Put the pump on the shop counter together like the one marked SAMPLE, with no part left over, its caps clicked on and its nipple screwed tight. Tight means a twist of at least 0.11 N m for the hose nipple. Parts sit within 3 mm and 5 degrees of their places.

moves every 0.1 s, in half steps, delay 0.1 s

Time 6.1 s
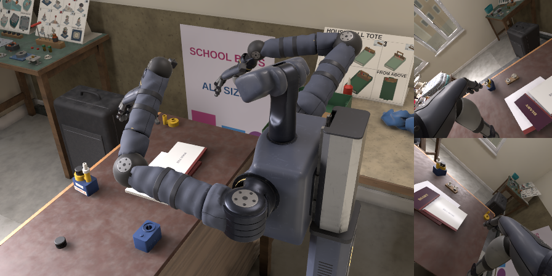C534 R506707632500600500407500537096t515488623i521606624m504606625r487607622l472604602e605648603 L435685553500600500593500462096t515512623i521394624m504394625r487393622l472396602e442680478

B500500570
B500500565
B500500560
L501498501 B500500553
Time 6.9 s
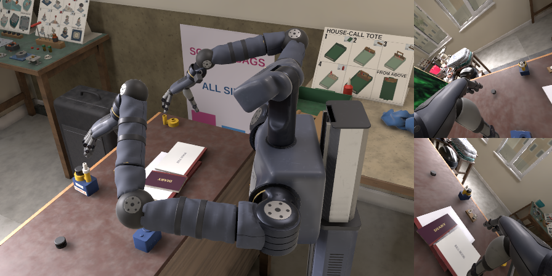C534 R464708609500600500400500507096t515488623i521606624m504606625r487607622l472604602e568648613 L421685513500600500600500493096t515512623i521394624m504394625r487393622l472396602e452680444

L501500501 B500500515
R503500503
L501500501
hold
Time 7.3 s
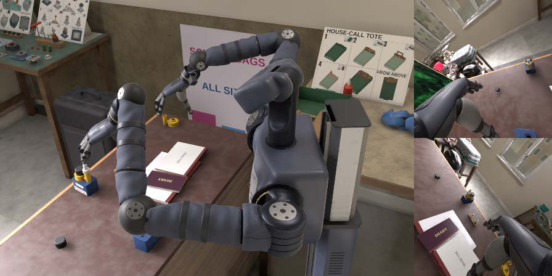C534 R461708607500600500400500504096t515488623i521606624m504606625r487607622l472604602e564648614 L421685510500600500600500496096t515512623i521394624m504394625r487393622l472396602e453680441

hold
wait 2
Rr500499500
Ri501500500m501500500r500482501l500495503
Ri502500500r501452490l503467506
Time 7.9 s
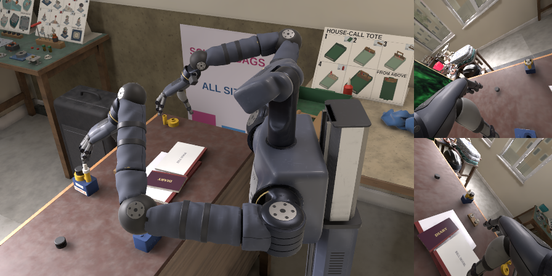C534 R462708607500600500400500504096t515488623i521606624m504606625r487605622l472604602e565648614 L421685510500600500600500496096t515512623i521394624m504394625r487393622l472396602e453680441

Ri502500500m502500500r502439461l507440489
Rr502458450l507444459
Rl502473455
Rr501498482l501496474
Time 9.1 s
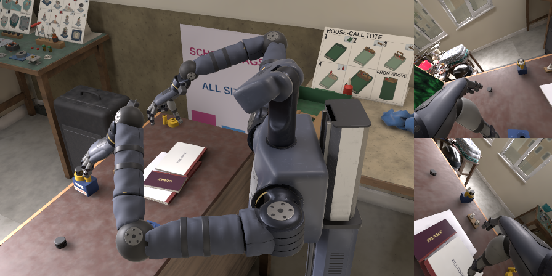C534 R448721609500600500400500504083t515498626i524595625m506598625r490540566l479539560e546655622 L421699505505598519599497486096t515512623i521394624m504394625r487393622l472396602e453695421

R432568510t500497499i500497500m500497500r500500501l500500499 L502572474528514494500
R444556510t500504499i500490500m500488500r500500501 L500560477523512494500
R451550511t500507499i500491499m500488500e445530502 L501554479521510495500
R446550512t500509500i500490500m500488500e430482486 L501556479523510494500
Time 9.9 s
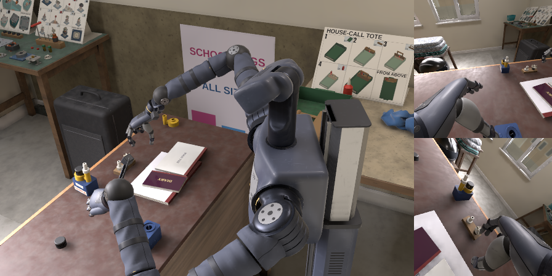C534 R421746614501600500400501504052t515514625i524580626m506581625r490540566l479539559e513664621 L422727496520583551595497467096t515512623i521394624m504394625r487393622l472396602e470725398

R428524506t500499500i500499500m500499500r500501500l500500501 L501568456531514491500
R451512505t500511498i500495499m500495499r500500499l500500499 L502556446531514488500
R477502503t500498500i500503500m500502500r500500501l500500501 L503544439531514488500
L503532439527514490500
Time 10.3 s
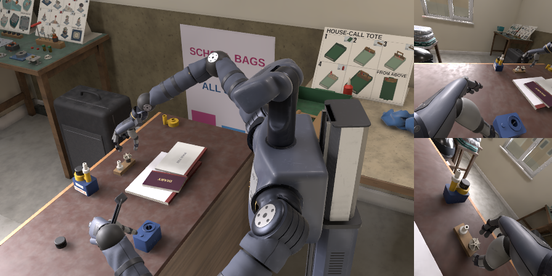C534 R407751616501600500400501504040t515520624i523575625m506576625r490540565l478539559e503667617 L422740487532568566590499457096t515512623i521394624m504394625r487393622l472396602e483735389

L502520449520510491500
L502512466513508493500
L501506484
hold
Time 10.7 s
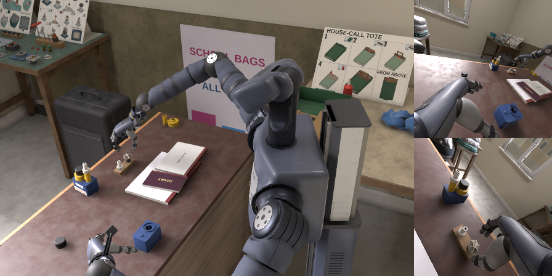C534 R407751616500600500400500504047t515516624i523578625m506578625r490540566l478539560e503667617 L423743478540557572587500451096t515512623i521394624m504394625r487393622l472396602e488737386

R500500500
hold
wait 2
R499520499
R499540499
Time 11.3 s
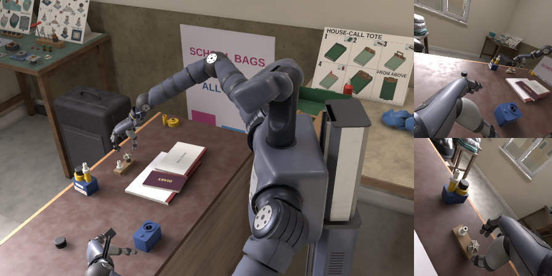C534 R407751616500600500400500504048t515516624i523578625m506578625r490540566l478539560e502667617 L423743478540557571587500451096t515512623i521394624m504394625r487393622l472396602e488737386

R497546500
R499542501t500505500i500496500m500496500
R500536500t500506500
R501530499i500496500m500496500
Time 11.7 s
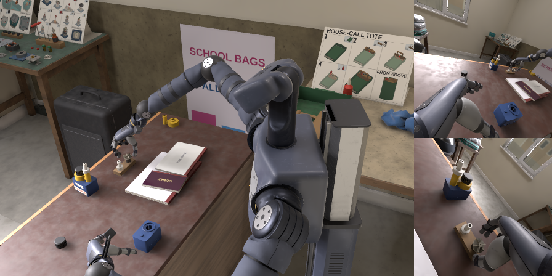C534 R407761616500600500400500504043t515518625i523576625m506576625r490540566l478539560e499671616 L423743478540557571587500451096t515512623i521394624m504394625r487393622l472396602e488737386

R501518499t500504500i500496500m500496500
R500508500t500504500i500496500m500496500
Rt500504500i500496500m500496500
Rt500504500i500496500m500496500
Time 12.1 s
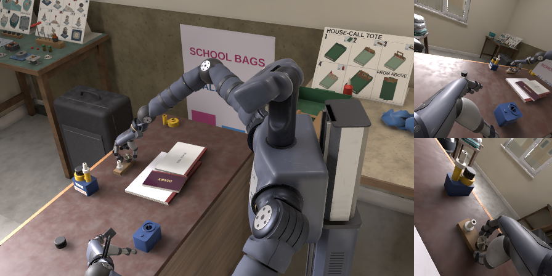C534 R407764616500600500400500504033t515523625i523571625m506571625r490540566l478539560e498672616 L423743478540557571587500451096t515512623i521394624m504394625r487393622l472396602e488737386

Rt500505500i500496501m500496501
Rt499505500i500496501m500496501
Rt499505500i500495500m500495500
Rt500505500i500493500m500494500
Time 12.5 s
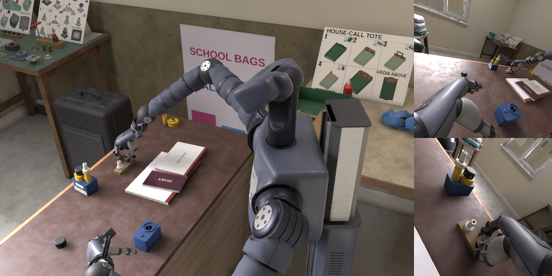C534 R407764616500600500400500504022t515529625i523566626m506566626r490540566l478539560e498672616 L423743478540557571587500451096t515512623i521394624m504394625r487393622l472396602e488737386

Rt500505500i500493500m500494500
Rt500500499i500494500m500495500
Rt500503499i500497499m500499499
Rt501509497i500496498m500498498r500500499l501500499
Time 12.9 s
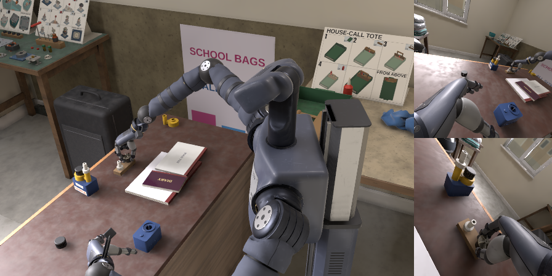C534 R407764616500600500400500504015t515530625i524560626m506560626r490540566l478539560e498672616 L423743478540557571587500451096t515512623i521394624m504394625r487393622l472396602e488737386

R500494500t502514497i499495498m500497498r500500497l501500497
R500466500t502516496i499493498m500495498
R501436499t502514496m500494498r500500497l501500497
R504410493r500500497
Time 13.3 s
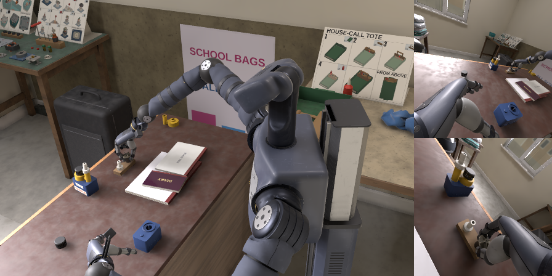C534 R407759616500600500400500504012t515533624i524560626m506560625r490540563l479539557e500669617 L423743478540557571587500451096t515512623i521394624m504394625r487393622l472396602e488737386

R508404483i498492497r500500497l500500498
R516424452499496499500r500500497l500500498
R525454419499494499500
R531480402500492500500r500501497l500501498e504444479
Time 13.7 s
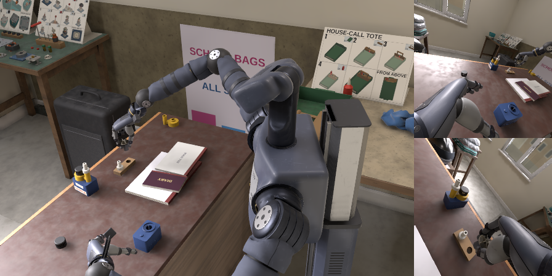C534 R409743608500600500400500503012t515533624i524560625m506560625r490540560l479540554e506660617 L423743478540557571587500451096t515512623i521394624m504394625r487393622l472396602e488737386

R533492396500492500500e494444472
R535496395499492499500
R533498396499494499500r500501499l500501498
R533498396499494499500
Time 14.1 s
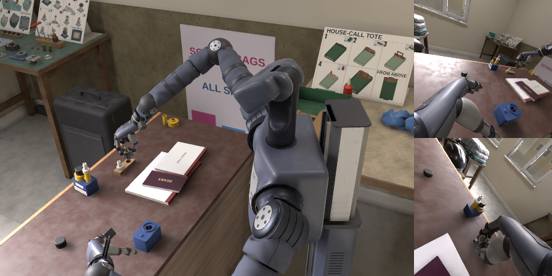C534 R416740587500600500400500497012t515533624i524560625m506560625r490541558l479541552e504650610 L423743478540557571587500451096t515512623i521394624m504394625r487393622l472396602e488737386

R533498393499492499500
R533498393500492500500r499501499
R535498395500492500500
R533498396499492499500
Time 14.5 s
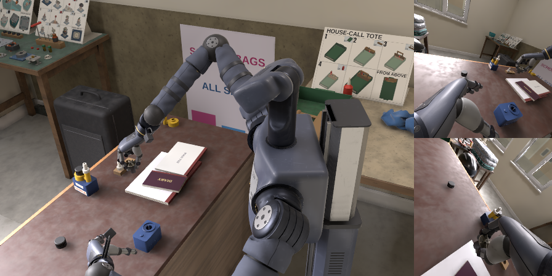C534 R423740564500600500400500492012t515533624i524560625m506560625r490542556l478541551e500647606 L423743478540557571587500451096t515512623i521394624m504394625r487393622l472396602e488737386

R533498396499494499500e469512486
R533498396500494500500e463514481
R535498397499492501500e458506468
R533496396500492500500e451508464
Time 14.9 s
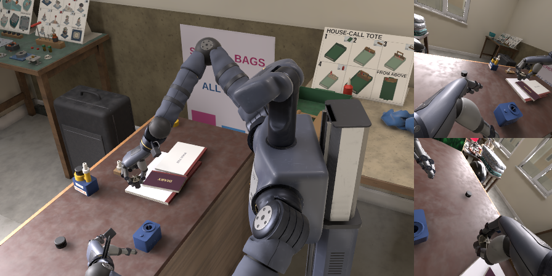C534 R430740542500600500401500487012t515533624i524560625m506560625r490542556l478541551e492648601 L423743478540557571587500451096t515512623i521394624m504394625r487393622l472396602e488737386

R535496395499492499500e448508456
R532498398499492499500e447508449
R531498405500492500500e447526457
R527500423500494500500e451550478
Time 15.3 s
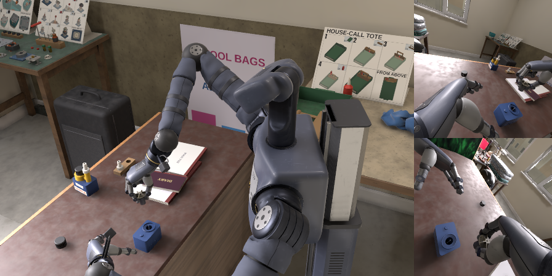C534 R437739520500600500402500481012t515533624i524560625m506560625r490542556l478541551e481651591 L423743478540557571587500451096t515512623i521394624m504394625r487393622l472396602e488737386

R517500447e462560494
R508500474497498500500e480542500
R503498491e494518503
hold
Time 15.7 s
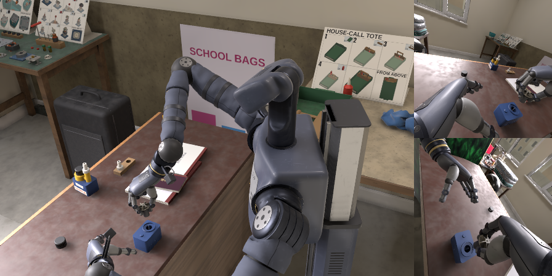C534 R440739510500600499402500479012t515533624i524560625m506560625r490542556l478541551e476660590 L423743478540557571587500451096t515512623i521394624m504394625r487393622l472396602e488737386

hold
hold
Lr500502500
Li501500500m501500500r500520501l501508504
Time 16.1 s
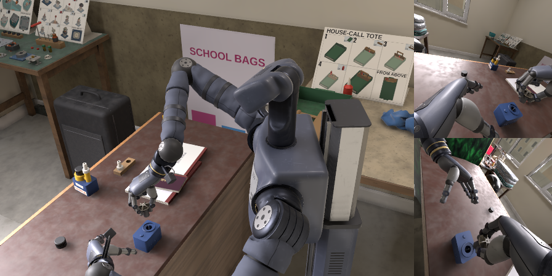C534 R441739510500600499402500479012t515533624i524560625m506560625r490542556l478541551e476660591 L423743478540557571587500451096t515512623i521394624m504394625r487394622l472396602e488737386

Li502500500r501551487l503537506
R500500500 Li502500500m502500500r502561457l507561486
Lr502540448l506552460
Ll504524457
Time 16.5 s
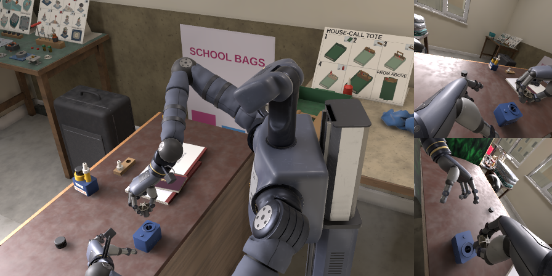C534 R441739510500600499402500479012t515533624i524560625m506560625r490542556l478541551e476660591 L423743478540557571587500451096t515512623i523394624m506394625r489459582l478458588e488737386

Lr501501488l500503472
Lr500500498l500500492
R500502500501500501500 Lr500500498l501500498
R501510501503500503500e494514500 Ll501500498
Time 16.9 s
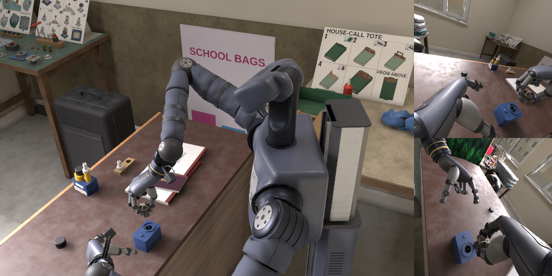C534 R440739510500600499402500479012t515533624i524560625m506560625r490542556l478541551e476660590 L423743478540557571587500451096t515512623i523394624m506394625r490460569l479462562e488737386

R503512500503500503500e493518502 Lr500500498l500499497
Lr500500498l500500499
R500500500 Ll500500499
hold
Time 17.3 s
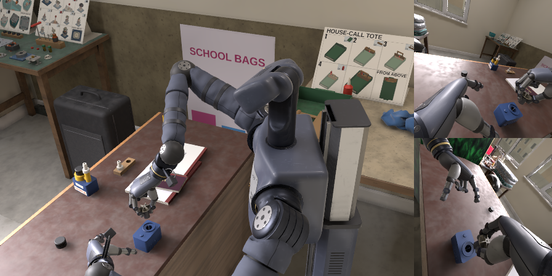C534 R441741511499600501402499479012t515533624i524560625m506560625r490542556l478541551e475662590 L423743478540557571587500451096t515512623i523394624m506394625r490460566l479461560e488737386

hold
R500498500500488500500
R500498500500476500500e514484511
R500498500500468500500e519474510
R500496500500464500500
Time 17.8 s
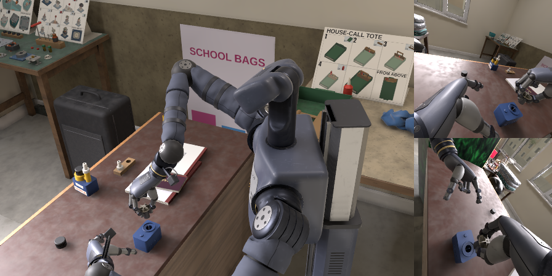C534 R441741510499600501405499468012t515533624i524560625m506560625r490542556l478541551e477659592 L423743478540557571587500451096t515512623i523394624m506394625r490460566l479461559e488737386

R500496500499462499500
R501498501499462499500
R500498500500462500500
R500498500500462500500
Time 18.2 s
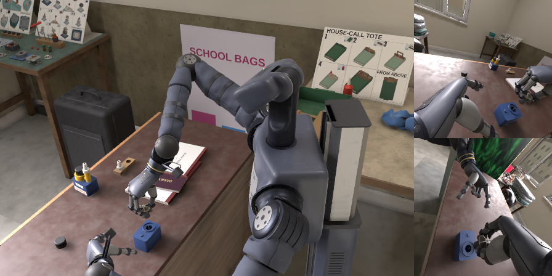C534 R441740510499600500418499443012t515533624i524560625m506560625r490542556l478541551e481657595 L423743478540557571587500451096t515512623i523394624m506394625r490460566l479461559e488737386

R501498499500462497500
R500496500499464499500e507494504
R500498500500470500500
R500498500500478500500
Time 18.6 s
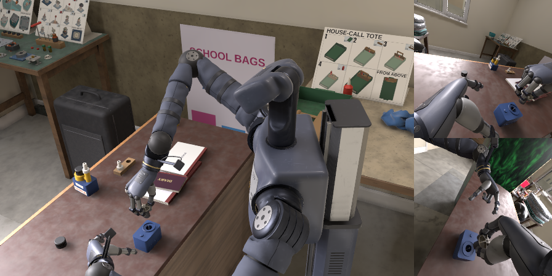C534 R441740510500600500436500423012t515533624i524560625m506560625r490542556l478541551e482655596 L423743478540557571587500451096t515512623i523394624m506394625r490460566l479461559e488737386

hold
hold
hold
Rt503513496m500494497r500501499
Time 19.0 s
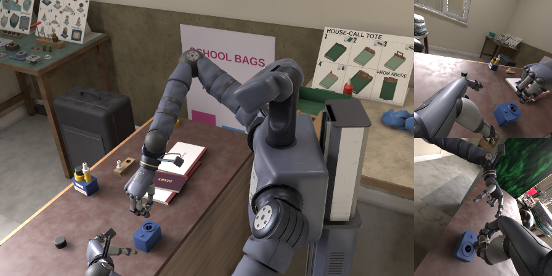C534 R441739510500600500442500419012t515533624i524560625m506560625r490542556l478541551e482655596 L423743478540557571587500451096t515512623i523394624m506394625r490460566l479461559e488737386

hold
hold
R503520503499500507500
R506540503496500516500
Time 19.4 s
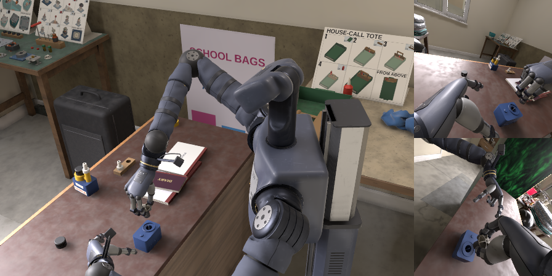C534 R441741510498600500442499419012t516533624i524560625m506559625r490543556l478541551e482656596 L423743478540557571587500451096t515512623i523394624m506394625r490460566l479461559e488737386

R506544503497498517500
R503538500497500514500
R501532499e492528503
R501528499e490504490
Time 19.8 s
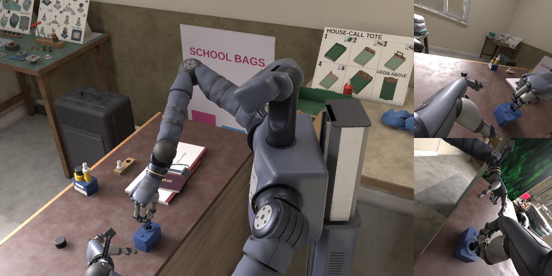C534 R441750510489599498442491419012t516533624i524560625m506559625r490543556l478541551e480666599 L423743478540557571587500451096t515512623i523394624m506394625r490460566l479461559e488737386

R500524500e490494485
R501524501e490496487
Re494496492
R500504500
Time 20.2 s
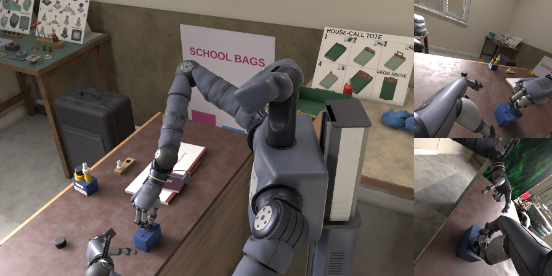C534 R441754510488599498442491419012t516533624i524560625m506559625r490543556l478541551e478665597 L423743478540557571587500451096t515512623i523394624m506394625r490460566l479461559e488737386

hold
Rt500513496
Rt500510497i499494498m500496498
R500500500500498500500t500503499i500498499m500499499
Rt501499500i500501500m500501500
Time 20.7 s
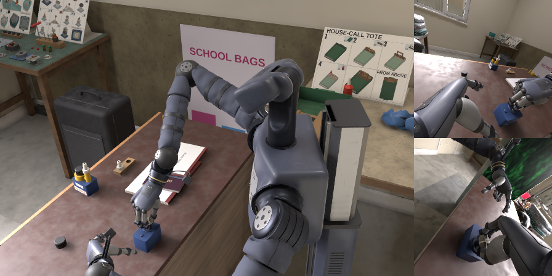C534 R441754510488599498442491419012t516533624i524560625m506560625r490543556l478541551e478664596 L423743478540557571587500451096t515512623i523394624m506394625r490460566l479461559e488737386

R501500501500498500500t501498500i500502500m500502500
Ri499500500m500501500
R501498501500498500500t500497500i500501500m500501500
Rt500491501i500507500m500506500r500499501l500499501
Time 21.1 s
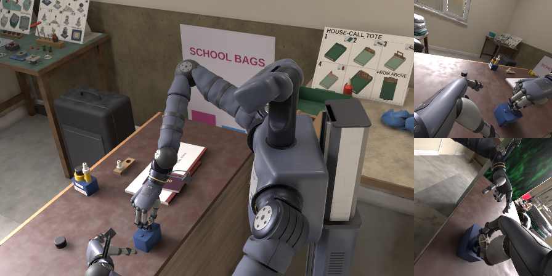C534 R441754510488599498443491418015t516532624i524563626m506562625r490543556l478541551e478664596 L423743478540557571587500451096t515512623i523394624m506394625r490460566l479461559e488737386

R500498500500498500500t500481500i500517499m500516500r500499502
R500494500t499480500i500516500m500516500r500498506l500499504
R500472500t499490500i500509500m500510500r500499504
R500450500t499500500i499500500m500501500l501499506
